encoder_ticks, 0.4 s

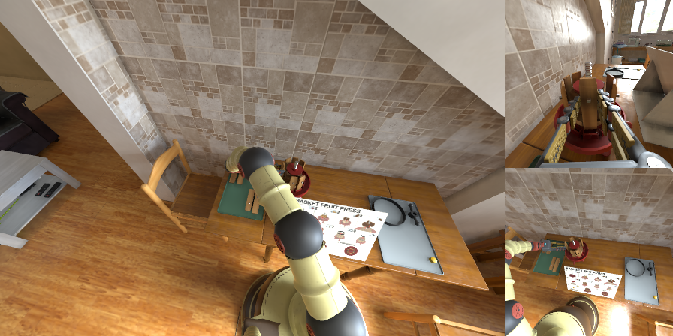R joints -31 58 18 69 -65 88 -34, 680 102 939, 19 -94 -27, -98 -20 1, 35. Torso joints 265. Base. Camera 55 203 1748, 61 5 -79, 9 -100 0
1691,2707,2247,2830,1308,3050,1665,35,265,0,0,2048

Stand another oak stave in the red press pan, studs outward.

1689,2716,2248,2824,1310,3051,1668,25,265,0,0,2048
